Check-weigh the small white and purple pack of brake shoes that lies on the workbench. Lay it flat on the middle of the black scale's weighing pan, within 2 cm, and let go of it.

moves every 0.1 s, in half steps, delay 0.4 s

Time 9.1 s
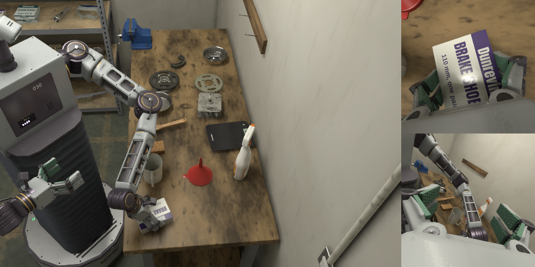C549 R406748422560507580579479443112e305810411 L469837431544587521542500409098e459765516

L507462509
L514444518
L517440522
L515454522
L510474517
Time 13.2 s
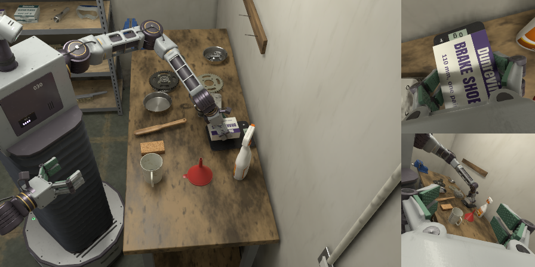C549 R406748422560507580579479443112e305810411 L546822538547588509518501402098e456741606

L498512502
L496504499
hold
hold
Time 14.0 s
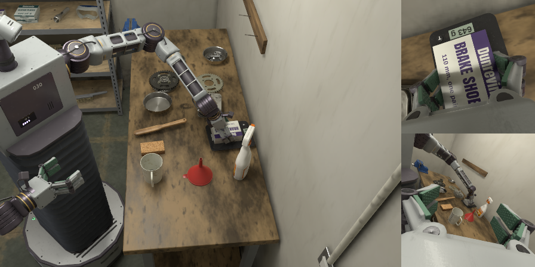C549 R406748422560507580579479443112e305810411 L550832542548587509518500402098e457742604

L494492499
L488480498
L479462496
L465436494
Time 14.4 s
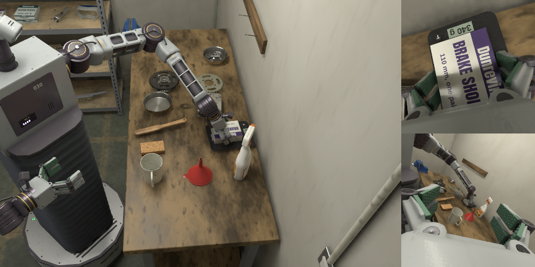C549 R406748422560507580579479443112e305810411 L550833542548587508518500402111e457743604

L453414494
L447404492
L449404492
L459426493
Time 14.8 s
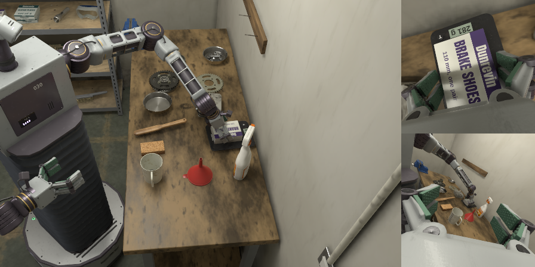C549 R406748422560507580579479443112e305810411 L547828541548587509518500402111e456742605

L471450495
L485476496
L494490499
hold
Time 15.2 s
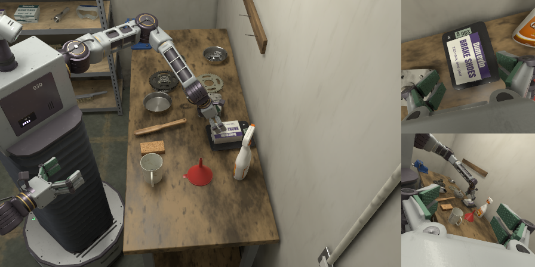C549 R406748422560507580579479443112e305810411 L537810540549587508518500402112e451737613

L496496500
hold
hold
L496496499
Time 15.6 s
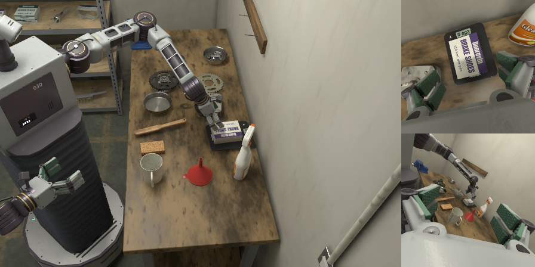C549 R406748422560507580579479443112e305810411 L535806539548587509518500402111e449735615

L494494499
hold
L496496499
hold
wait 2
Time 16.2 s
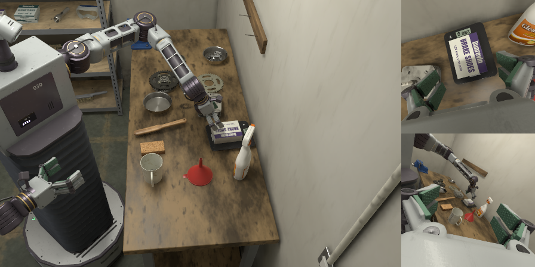C549 R406748422560507580579479443112e305810411 L534805539548587509518500402111e449735615

hold
hold
hold
hold
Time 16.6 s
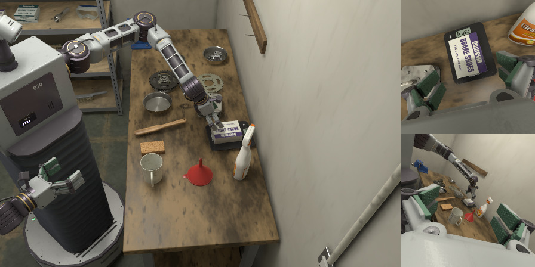C549 R406748422560507580579479443112e305810411 L534805539548587509518500402111e449735615

hold
hold
hold
hold
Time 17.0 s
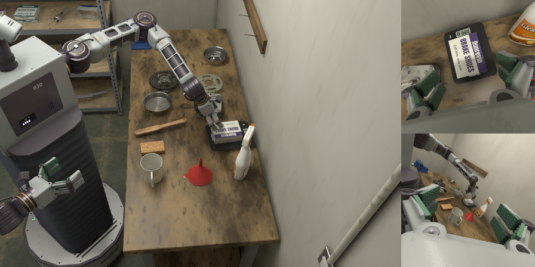C549 R406748422560507580579479443112e305810411 L534805539548587509518500402111e449735615

hold
hold
hold
hold
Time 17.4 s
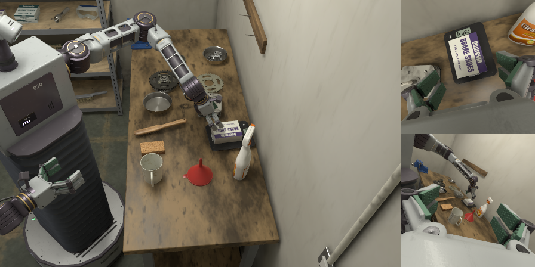C549 R406748422560507580579479443112e305810411 L534805539548587509518500402111e449735615

done
